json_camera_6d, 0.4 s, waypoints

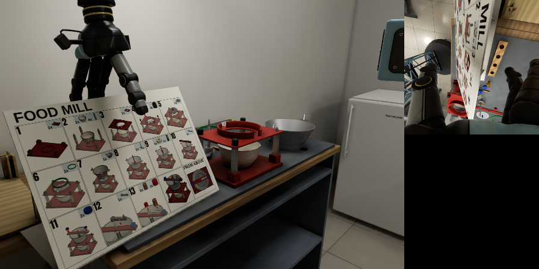R -193 -63 669, 13 98 18, -75 -2 66, 152, tips 0 -91 177, 30 123 159, 0 89 178, -30 123 159. Base. Camera 393, 0 -96 -29
{"arm": {"position": [-0.193, -0.063, 0.669], "rotation": [-0.646, 0.220, -0.731, -0.752, -0.024, 0.658], "gripper": 0.152, "thumb": [0.000, -0.091, 0.177], "index": [0.030, 0.123, 0.159], "middle": [0.000, 0.089, 0.178], "ring": [-0.030, 0.123, 0.159]}, "base": [0.000, 0.000, 0.000]}

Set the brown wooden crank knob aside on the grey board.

{"arm": {"position": [-0.193, -0.092, 0.660], "rotation": [-0.647, 0.220, -0.731, -0.752, -0.024, 0.658], "gripper": 0.132, "thumb": [0.000, -0.077, 0.176], "index": [0.030, 0.125, 0.156], "middle": [0.000, 0.075, 0.178], "ring": [-0.030, 0.125, 0.156]}, "base": [0.000, 0.000, 0.000]}
